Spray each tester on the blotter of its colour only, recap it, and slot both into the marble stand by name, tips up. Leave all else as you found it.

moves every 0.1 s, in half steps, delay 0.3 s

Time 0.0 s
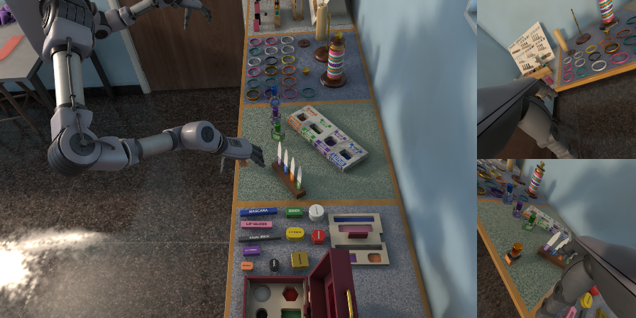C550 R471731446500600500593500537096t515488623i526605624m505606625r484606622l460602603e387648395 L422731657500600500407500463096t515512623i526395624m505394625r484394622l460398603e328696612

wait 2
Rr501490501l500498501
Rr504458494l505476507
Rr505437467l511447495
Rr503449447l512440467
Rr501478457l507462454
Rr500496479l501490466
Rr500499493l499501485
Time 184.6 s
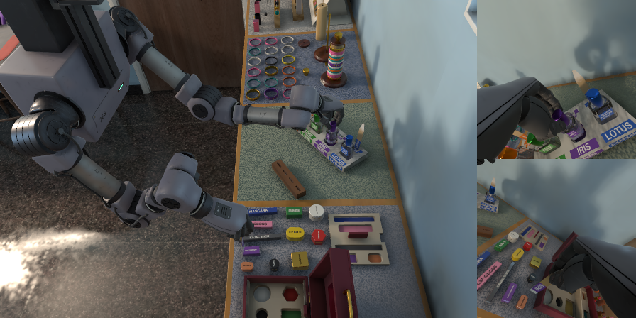C550 R472715378511599498598489486000t515541624i521552625m505553625r488543556l472541551e395728407 L550740489509599505419511443013t514468624i522439626m505442625r489447622l470446610e446704490

L502510502
L500512502
L500512500
L500512500
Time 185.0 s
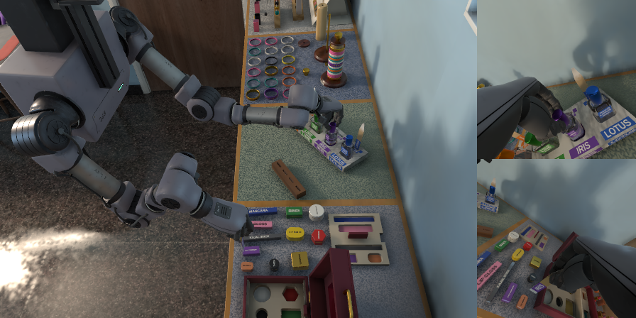C550 R472715378511599498598489486000t515542624i521552625m505553625r488543556l472541551e395728407 L550742490510599502417510445013t514468624i522439626m505442625r489447622l470446610e444706491

L500512500
L500512500t505476491i498519493m500505498
L500512500
L500508500
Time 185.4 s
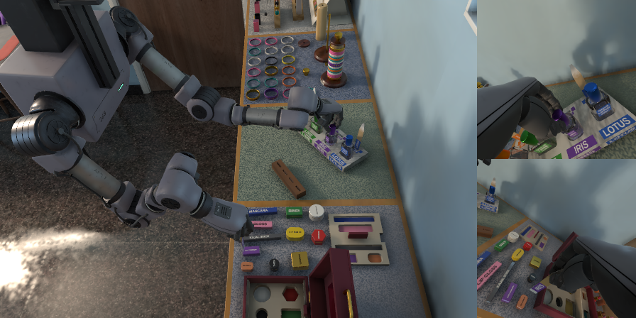C550 R472715378511599498598489486000t515542624i521552625m505553625r488543556l472541551e395728407 L550744490511599502417510445013t514468624i522439626m505442625r489447622l470446610e444706491

hold
hold
R506492500 L500502500t503482494i499515495m500504498
R514480497 Lt501494499i500505499m500501500
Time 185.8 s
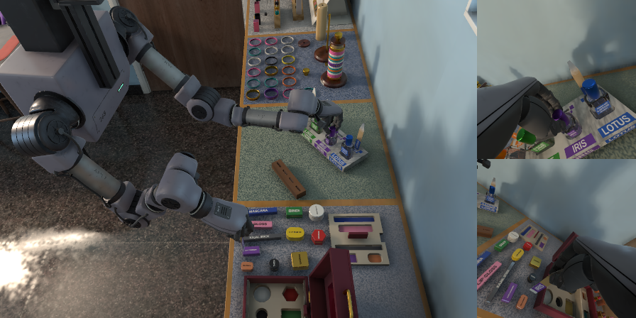C550 R472715378511599498598489486000t515542624i521552625m505553625r488543556l472541551e395728407 L550747490511599502417510445013t515468624i522438626m505442625r489447622l470446610e444707491

R534456494t503513496 Lt500501500i500499500m500499500
R551434488 L500500500r500499500l500499500
R569418485 Li500499500m500499500r500498500l500498500
R577410485 L500498500t500501500m500499500
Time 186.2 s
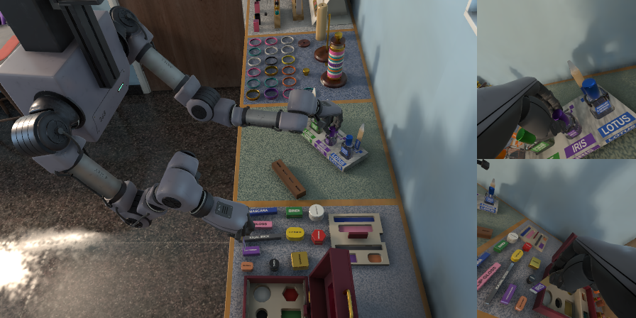C550 R473713378511599498598489486000t515541624i521552625m505553625r488543556l472541551e398727406 L550747490511599502417510445014t515469624i522438626m505441625r489447622l470446610e444707491

R581410484 L498488498500504500500t500502500i500497500m500497500r500496500l499496500
R583416484 L492470499500510500500i500498500r500498500l500498500
R589422482 L476428498502524500500t500504500i500495499m500495500r499494500l499495500
R595428479498498498500 L458390495502540498500t500506500i501495499m500493500r499489500l499493500
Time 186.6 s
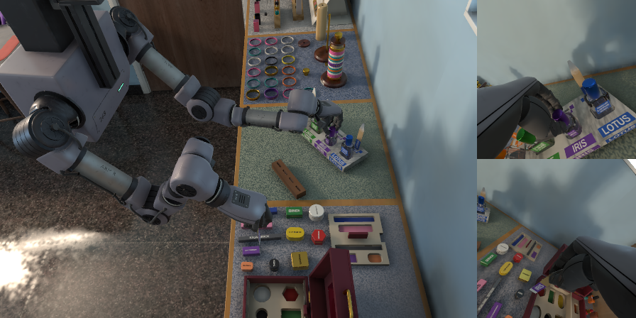C550 R488696375510599498598490486000t515542624i521553625m505553625r488543556l472541551e420712401 L549746490511599502417510445018t515471625i522436627m505440625r489445622l470444610e444707491

R599440477 L443382494502552498500t500508500i501493499m500490500r499488500l497487500
R603452477 L435396493502560498500t500505500r499488500l498490500
R607476476 L433420493502564500500l498491500
R612500474 L431436493502568500500
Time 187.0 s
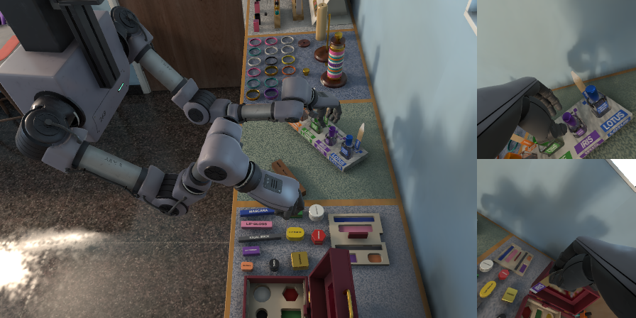C550 R506680371510599498599490487000t515542624i521553625m505553625r488543556l472541551e435694397 L544730489512599500408511464029t515476625i522431626m505433625r488436622l469437610e438712490

R602538473500502498500 L431458493504566500500
R592566475 L429470493504566498500
R569586481 L431488493502564500500
R551592484 L433498495502564500500
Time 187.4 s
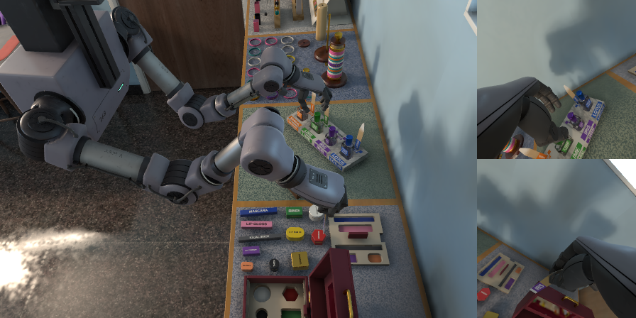C550 R528676366510600498599490487000t515542624i521553625m505553625r488543556l472541551e442678394 L530714487513599497401513507038t515480625i523427625m505427625r487427622l466427610e434716493

R530582492 L446506496500552500500
R514564495 L462510495500538500500
R504542498500502498500 L478508498500522502500
R502524498 L492504499500510502500
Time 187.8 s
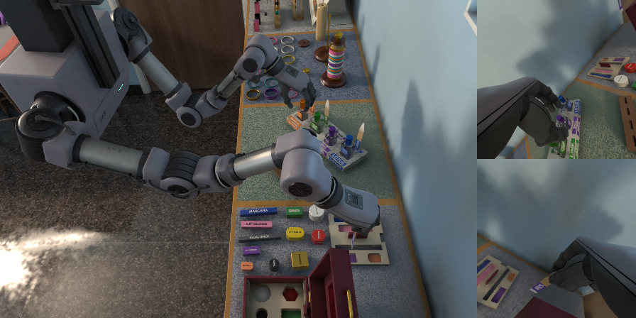C550 R540690363509600498599490486000t515542624i521553625m505553625r488543556l472541551e443675394 L518712486513599494412514545038t515480625i523427625m505427625r487427622l466426610e431719499

R500510500
hold
hold
hold
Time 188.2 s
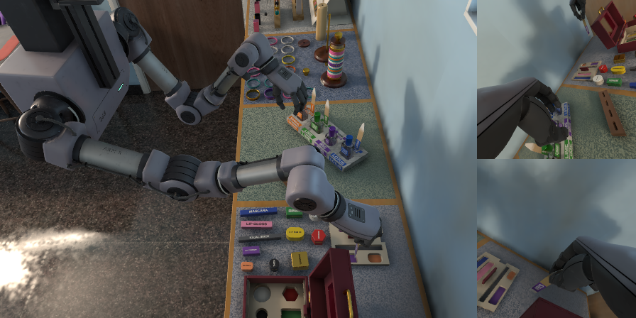C550 R542699362510599498598489485000t515542624i521553625m505553625r488543556l472541551e442678394 L512713485511599492421514560038t515480625i523427625m505427625r487427622l466426610e430722504

hold
B500500506
B500500518
B500500532
B500500544
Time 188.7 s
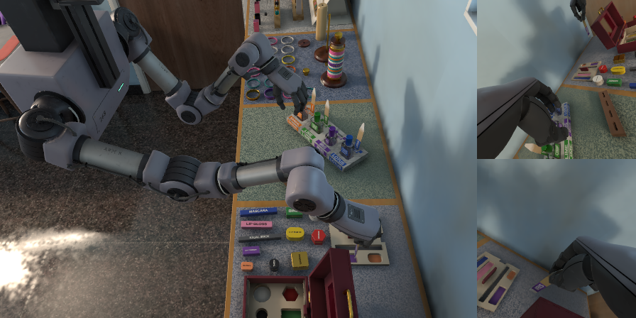C550 R542700362511599498598489485000t515542624i521553625m505553625r488543556l472541551e442678394 L513713485511599492421514560038t515480625i523427625m505427625r487427622l466426610e430722504

B500500555
B500500564
B500500571
B500500577
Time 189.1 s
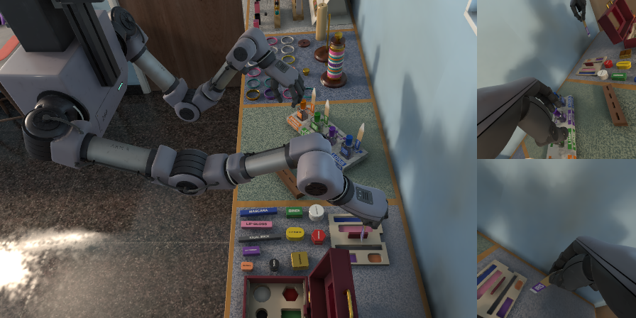C550 R550700376511599499599489493000t515542624i521553625m505553625r488543556l472541551e447678400 L511713497512599493417514554038t515480625i523427625m505427625r487427622l466426610e427722509

R500500500 B500500581
L498500500 B500500582
B500500581
B500500577
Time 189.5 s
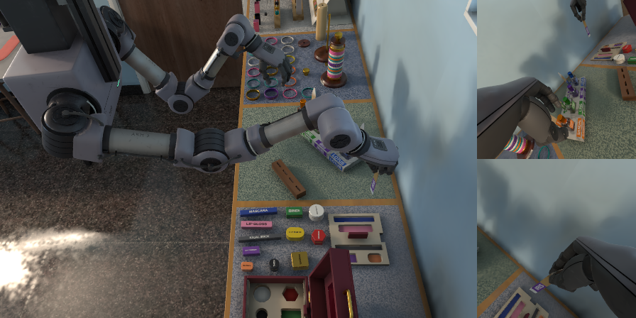C550 R564700414511599501599489513000t515542624i521553625m505553625r488543556l472541551e459678418 L502713525513599495408514536038t515480625i523427625m505427625r487427622l466426610e417722520

B500500571
R500500500t501513495i499492497 B500500561
B500500553
B500500541
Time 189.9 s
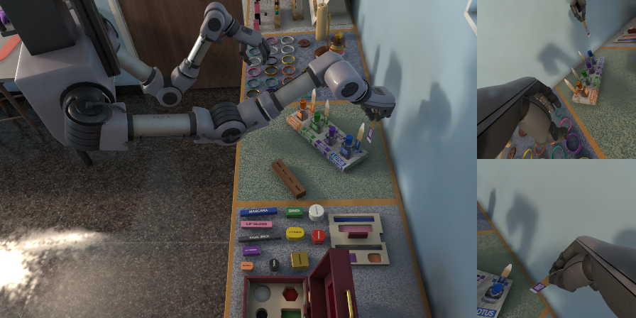C550 R571700466510599504592490537000t515542624i521553625m505553625r488543556l472541551e469678445 L483713558514599498402514512038t515480625i523427625m505427625r487427622l466426610e401722533

B500500528
B500500514
hold
hold
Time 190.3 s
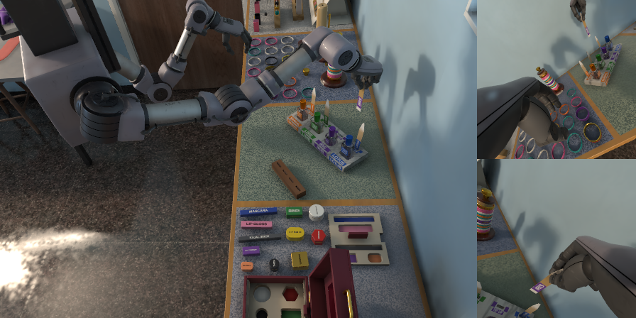C550 R569700495509599505586489550000t515542624i521553625m505553625r488543556l472541551e471678458 L469713573514599500401514498038t515480625i523427625m505427625r487427622l466426610e392722537

hold
hold
R500502500
R496512500
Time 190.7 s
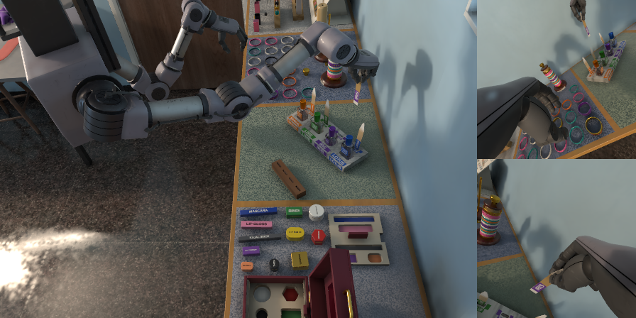C550 R569700498509599505585489551000t515542624i521553625m505553625r488543556l472541551e471678459 L468713574514599501401514497038t515480625i523427625m505427625r487427622l466426610e392722537

R492528499
R480562497498498500500
R472594494498496500500
R466616494498496500500
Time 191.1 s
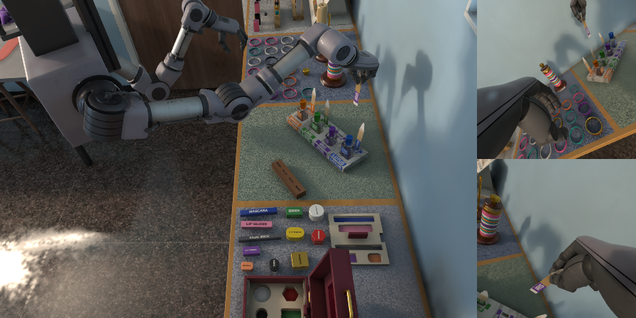C550 R568702498509599505585489551000t515542624i521553625m505553625r488543556l472541551e470680459 L468713575514599501401514497038t515480625i523427625m505427625r487427622l466426610e392722537

R463618493
R472596496498498500500
R482570497
R494538500
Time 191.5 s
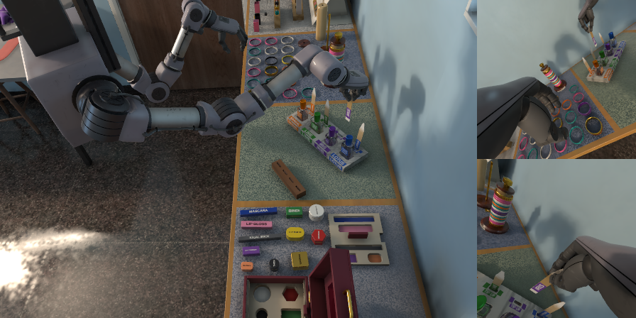C550 R562723497509599504584490553000t515542624i521553625m505553625r488543556l472541551e463695456 L467713574514599501401514497038t515480625i523427625m505427625r487427622l466426610e392722537

R498520500
R500506500
hold
hold
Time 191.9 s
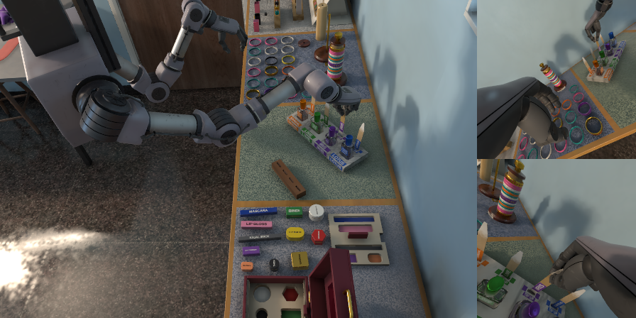C550 R559733496509600503584490553000t515542624i521553625m505553625r488543556l472541551e460700455 L468713575514599501401514497038t515480625i523427625m505427625r487427622l466426610e392722537

hold
R502502500502498500500
R502506500502496502500
R500510498
R500510498
R498512500
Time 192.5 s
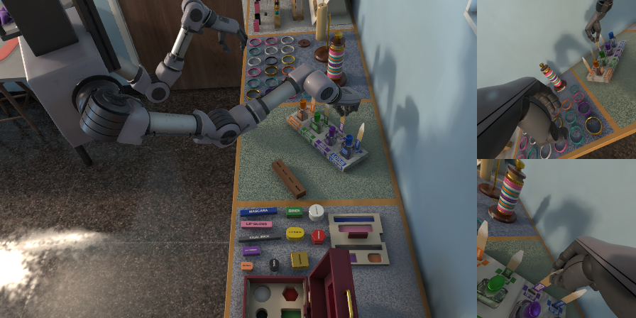C550 R559734496509599504584490554000t515542624i521553625m505553625r488543556l472541551e460699455 L468713575514599501401514497038t515480625i523427625m505427625r487427622l466426610e392722537

R500512500
R500512500
R500512500
R500512500t503513495m500494497
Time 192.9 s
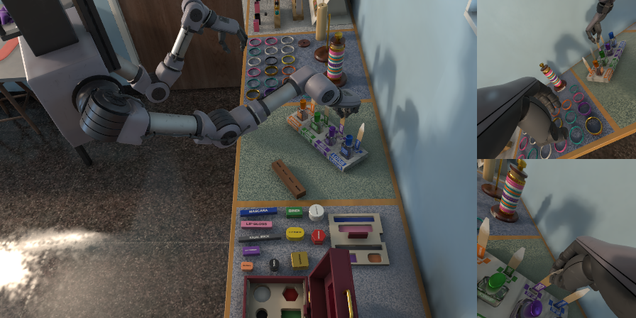C550 R559736496508600504583491555000t515542624i521553625m505553625r488543556l472541551e460700455 L468713575514599501401514497038t515480625i523427625m505427625r487427622l466426610e392722537

R500512500
R500510500
R500510500
hold
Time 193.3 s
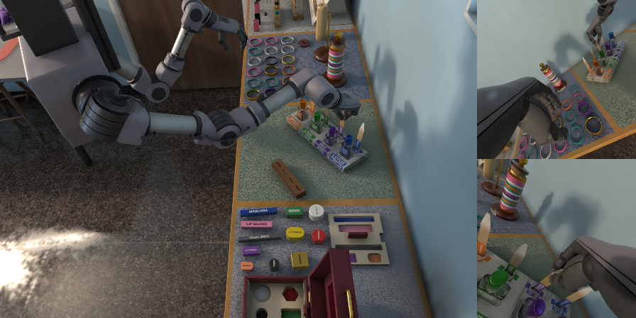C550 R559738496508600504583491555000t515542624i521553625m505553625r488543556l472541551e460700455 L468713575514599501401514497038t515480625i523427625m505427625r487427622l466426610e392722537

hold
hold
Rt501506498i500495499m500497499
Rt500499500i500499500m500499500
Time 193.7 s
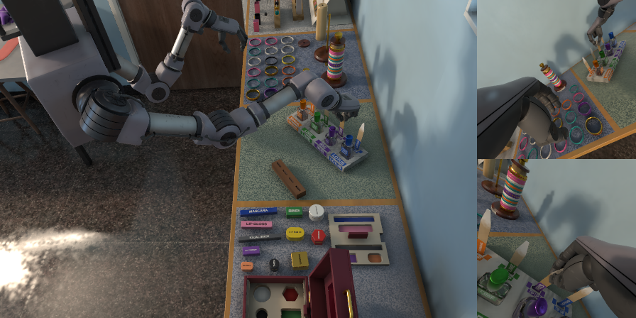C550 R559740496508600504583490555000t515542624i521553625m505553625r488543556l472541551e460700454 L468713575514599501401514497038t515480625i523427625m505427625r487427622l466426610e392722537

Ri500501500m500501500
hold
Rt500500499i500502500m500502500
Rt500499500
Rt500495500i501505500m500505500
Rt500493500i501506499m500506500r500498505l500498504
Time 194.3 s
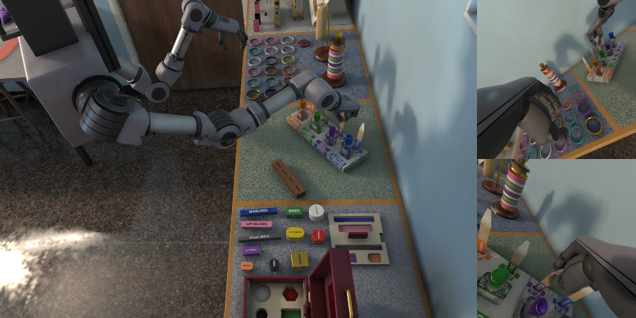C550 R559740496508600504583491555000t515540624i521555626m505554625r488543556l472541551e460700454 L468713575514599501401514497038t515480625i523427625m505427625r487427622l466426610e392722537

Rr500497506l500499504
Rm500502500r500498507l500499504
Rr500499505l500499504
Rr500500504l500499504
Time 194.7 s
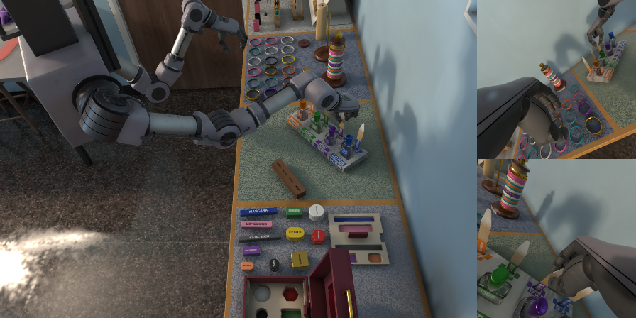C550 R559740496508600504583491555010t515535624i522559625m505560625r488542558l472539553e460700454 L468713575514599501401514497038t515480625i523427625m505427625r487427622l466426610e392722537

R500496500t500497500i500502500m500503500l500499503
R498486498l500499502
R492458495r500500501
R481416491
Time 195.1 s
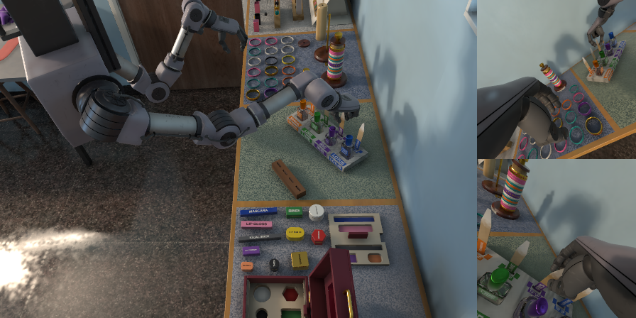C550 R559740496508600504583491555014t515532624i522562625m505561625r489540565l473538558e460700454 L468713575514599501401514497038t515480625i523427625m505427625r487427622l466426610e392722537

R467382484t500496500i500504500m500504500
R454366477t500495500i500505500m500505500
R440378470
R427400465
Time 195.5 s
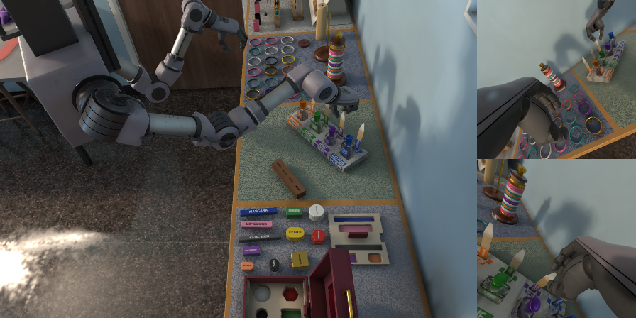C550 R556725494509599505583490555020t515529624i522564625m505564625r489540566l473537559e459702454 L468713575514599501401514497038t515480625i523427625m505427625r487427622l466426610e392722537

R419442462
R419480462
R434504469
R459510481
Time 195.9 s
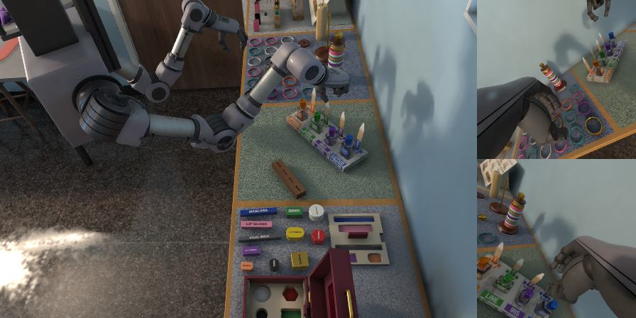C550 R544705488509599505583490555028t515525624i522568625m505569625r489540566l473537559e457704454 L468713575514599501401514497038t515480625i523427625m505427625r487427622l466426610e392722537

R481508491
hold
hold
hold
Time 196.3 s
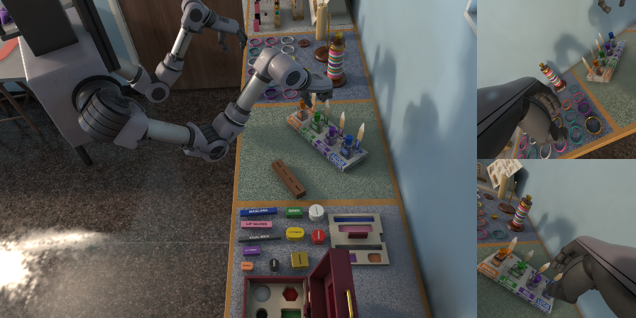C550 R532705483509600505583490555028t515525624i522568625m505569625r489540566l473537559e450711451 L467713575514599501401514497038t515480625i523427625m505427625r487427622l466426610e392722537

hold
hold
hold
hold
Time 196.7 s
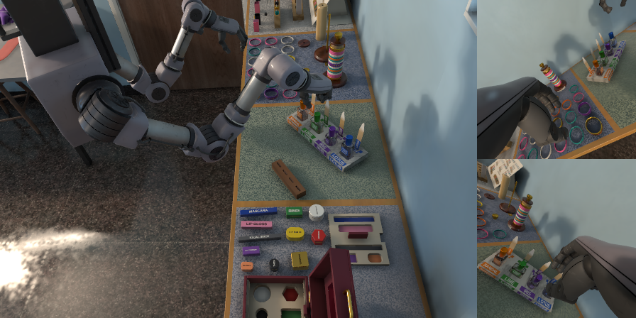C550 R532706483508600504583491555028t515525624i522568625m505569625r489540566l473537559e450711451 L468713575514599501401514497038t515480625i523427625m505427625r487427622l466426610e392722537

hold
hold
hold
hold
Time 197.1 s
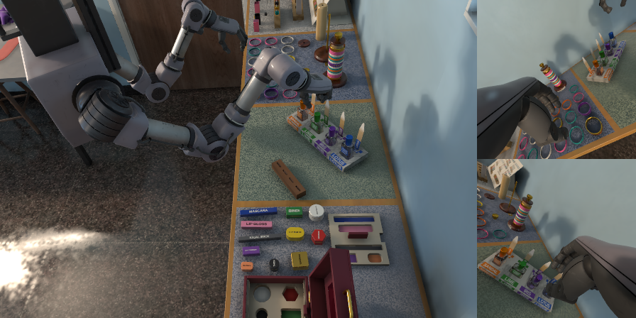C550 R532706483508600504583491555028t515525624i522568625m505569625r489540566l473537559e450711451 L468713575514599501401514497038t515480625i523427625m505427625r487427622l466426610e392722537

done
